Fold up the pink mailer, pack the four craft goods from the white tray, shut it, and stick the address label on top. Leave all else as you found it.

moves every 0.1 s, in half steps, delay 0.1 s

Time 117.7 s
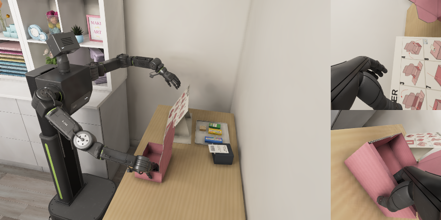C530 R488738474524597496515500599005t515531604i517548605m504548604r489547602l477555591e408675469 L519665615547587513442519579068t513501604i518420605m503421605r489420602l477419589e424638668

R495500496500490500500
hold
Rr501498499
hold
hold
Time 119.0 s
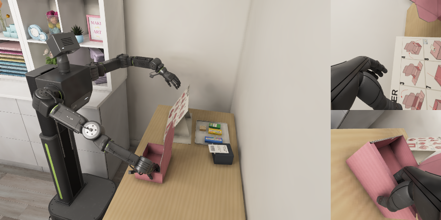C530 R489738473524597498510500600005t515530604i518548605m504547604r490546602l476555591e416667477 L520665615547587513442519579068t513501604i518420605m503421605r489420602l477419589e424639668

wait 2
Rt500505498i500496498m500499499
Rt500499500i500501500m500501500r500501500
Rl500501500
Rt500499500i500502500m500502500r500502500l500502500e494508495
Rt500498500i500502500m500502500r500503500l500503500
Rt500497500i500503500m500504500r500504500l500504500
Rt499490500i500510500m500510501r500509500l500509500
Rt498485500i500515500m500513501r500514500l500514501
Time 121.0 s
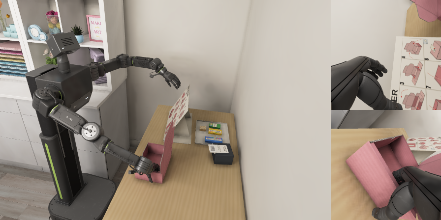C530 R489738473524597498510500600050t513508604i518570605m504570605r490571602l477573591e415668476 L520665615547587513442519579068t513501604i518420605m503421605r489420602l477419589e424639668

R494478500
R493468502
R493454502
R494438500
R492428501e474492454
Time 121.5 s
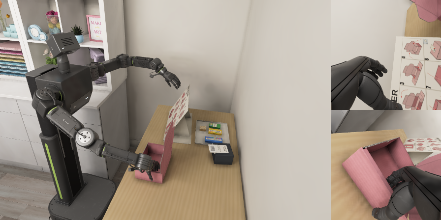C530 R489733474524597497510500600050t513508604i518570605m504571605r490571602l477572591e410672470 L520665615547587513442519580068t513501604i518420605m503421605r489420602l477419589e424639668

R487422499e472480447
R476422497e467472434
R464422493e460466428
R451426486e452460424
R441430483503502500500e441458422
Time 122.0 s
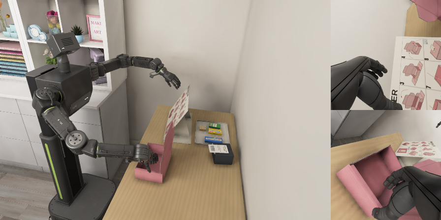C530 R486718473524597497510501600050t513508604i518570605m504571605r490571602l477572591e403669458 L520666615547587513442519580068t513501604i518420605m503421605r489420602l477419589e424639668

R432436481504506501500
R429440481507512501500
R429446481511520502500
R432452481514528502500
R435458483518534500500
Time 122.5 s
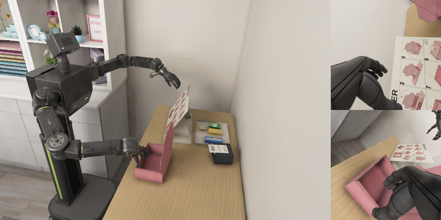C530 R473706470524597498517497598050t513508604i518570605m504571605r490571602l477572591e389663443 L520665615547587513442519580068t513501604i518420605m503421605r489420602l477419589e424639668

R435462483521540500500
R437464484521544500500
R437466484523544501500
R437466484523544501500
R437466484523546501500 L497498500
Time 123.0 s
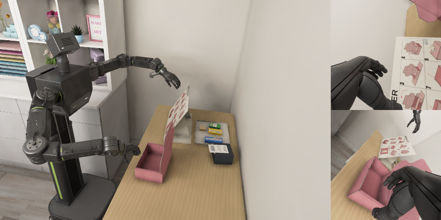C530 R461698467524597505543485589050t513508604i518570605m504571605r490571602l477572591e371661434 L519665615547587513442519580068t513501604i518420605m503421605r489420602l477419589e424639668

R435466486523546501500
R437466487523546501500
R437466487521544500500
R437466487521544500500
R437466487521544500500
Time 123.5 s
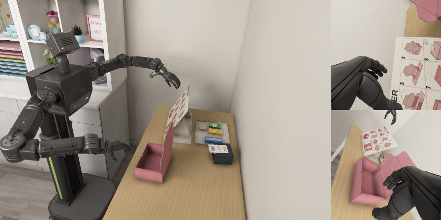C530 R449692464526596511568473568050t513508604i518570605m504571605r490571602l477572591e352654429 L519665615547587513442519580068t513501604i518420605m503421605r489420602l477419589e424639668

R437468487523546501500
R448472489518538500500
R466482494
hold
hold
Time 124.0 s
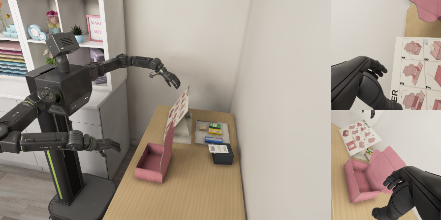C530 R439687462530594515583467545050t513508604i518570605m504571605r490571602l477572591e336643429 L519665615548587513442519580068t513501604i518420605m503421605r489420602l477419589e424639668

hold
hold
hold
hold
hold
R494498500
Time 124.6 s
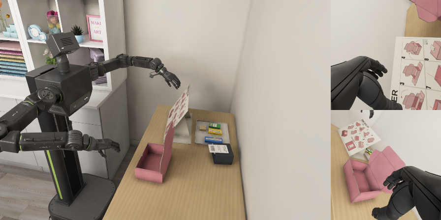C530 R439687462530594516583466544050t513508604i518570605m504571605r490571602l477572591e336643429 L519665615547587513442519580068t513501604i518420605m503421605r489420602l477419589e424639668

hold
hold
hold
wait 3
Re501502498 Le500484500
hold
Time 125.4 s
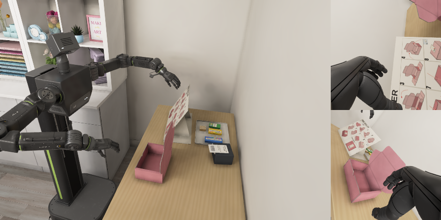C530 R439686462530594516583467544050t513508604i518570605m504571605r490571602l477572591e335642429 L519665615547587514442519580068t513501604i518420605m503421605r489420602l477419589e424639668

Re501502498 Le498470499
hold
Le500472497
hold
hold
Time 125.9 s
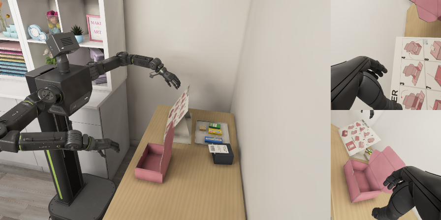C530 R439686462530594516583466544050t513508604i518570605m504571605r490571602l477572591e335642429 L519665615547587513442519580068t513501604i518420605m503421605r489420602l477419589e424634668

hold
hold
hold
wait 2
B500501499
B500502498
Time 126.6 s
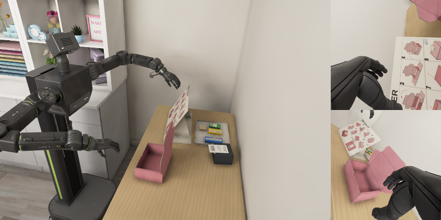C530 R439686462530594516583466544050t513508604i518570605m504571605r490571602l477572591e335642429 L519665615547587514442519580068t513501604i518420605m503421605r489420602l477419589e424633668

B500504496
B501506495
B501507493
B501507493
B500508492
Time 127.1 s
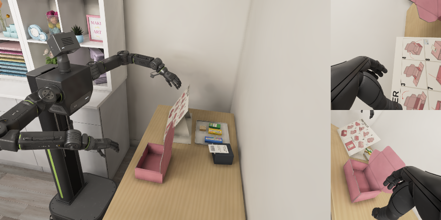C530 R438686462530594515584466543050t513508604i518570605m504571605r490571602l477572591e334642431 L521665614548587513444519580068t513501604i518420605m503421605r489420602l477419589e426633669

B500509491
B501510490
B501511490
B501511490
B501510490
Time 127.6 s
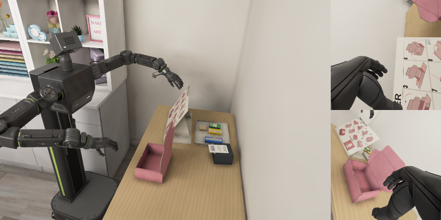C530 R436686464531594514585466540050t513508604i518570605m504571605r490571602l477572591e331642436 L525665613548587511446519582068t513501604i518420605m503421605r489420602l477419589e432633671

B501510490
B501510490
B500509491
B500508492
B501508493
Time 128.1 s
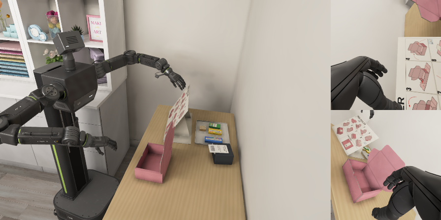C530 R435686466531594513587466537050t513508604i518570605m504571605r490571602l477572591e329642442 L529665611548587509449519584068t513501604i518420605m503421605r489420602l477419589e438633673

B501507493
B500505495
B500504496
hold
hold
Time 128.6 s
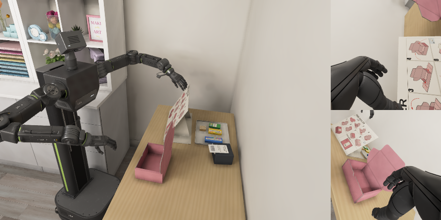C530 R434686467531594512587467535050t513508604i518570605m504571605r490571602l477572591e328642446 L531665611549587508451519585068t513501604i518420605m503421605r489420602l477419589e441633674

hold
hold
hold
hold
hold
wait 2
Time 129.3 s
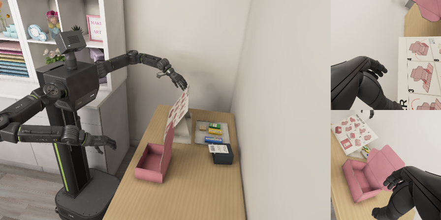C530 R434686467531594512587466535050t513508604i518570605m504571605r490571602l477572591e327642446 L531665610549587508451519585068t513501604i518420605m503421605r489420602l477419589e442633674

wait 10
R497496500 L497496500
R497486500e503488500 L497484500e501486498
R497468500e503470500 L497468500e501468498
R499448502e503454500 L497448500e501452498
R499434502e501444498 L499434502e501442498
R499432502e501442498 L499432502e501440498
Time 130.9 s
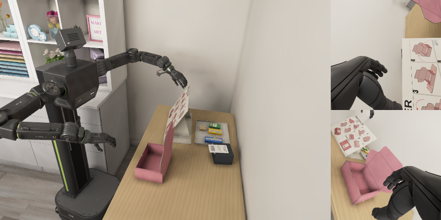C530 R434681467531594512587466535050t513508604i518570605m504571605r490571602l477572591e327639446 L531660610549587508451519585068t513501604i518420605m503421605r489420602l477419589e442629674

R497434500e500442500 L499434502e501440498
R497438500e500444500 L497438500e501442498
R497442500e501446498 L497442500e501444498
R497444500e503448500 L497444500e501444498
R497450500e503450500 L497448500e501446498
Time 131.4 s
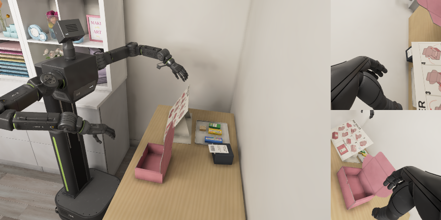C530 R434669467531594512587467535050t513508604i518570605m504571605r490571602l477572591e327627446 L531648610549587508451519585068t513501604i518420605m503421605r489420602l477419589e442618674

R497460500e503452500 L497458500e501450498
Re504468498 Le503466500
R499488502
hold
L499498502
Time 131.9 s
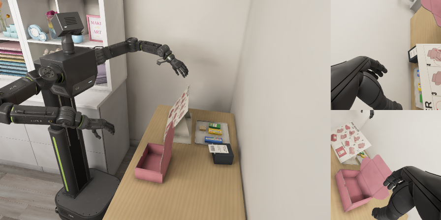C530 R434663467531594512587467535050t513508604i518570605m504571605r490571602l477572591e327619446 L531642610549587508451519585068t513501604i518420605m503421605r489420602l477419589e442609674

hold
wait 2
B503500500
B512499500
B523499500
B533498499
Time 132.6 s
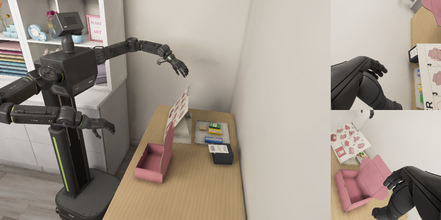C530 R435662467532594512587466535050t513508604i518570605m504571605r490571602l477572591e329619445 L532641610549587508452519585068t513501604i518420605m503421605r489420602l477419589e444609673

B540497499
B547497499
B551497499
B553497499
B552497499
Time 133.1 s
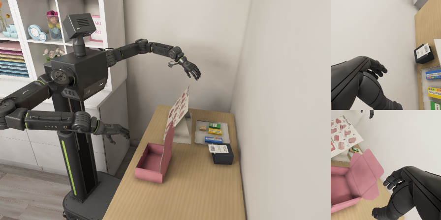C530 R455663456531594512588466535050t513508604i518570605m504571605r490571602l477572591e349619435 L553642599549587508452519585068t513501604i518420605m503421605r489420602l477419589e464609663

B550497499
B545497499
B538498499
B529498499
B518499499
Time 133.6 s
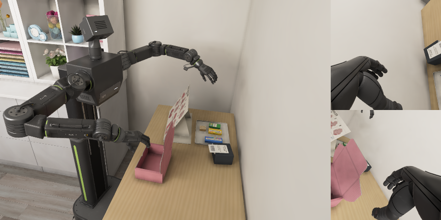C530 R478663444531594512588467534050t513508604i518570605m504571605r490571602l477572591e370618424 L576642586549587508452519586068t513501604i518420605m503421605r489420602l477419589e486609651

B508500500
B501502495
B498504485
B497507473
B497510461
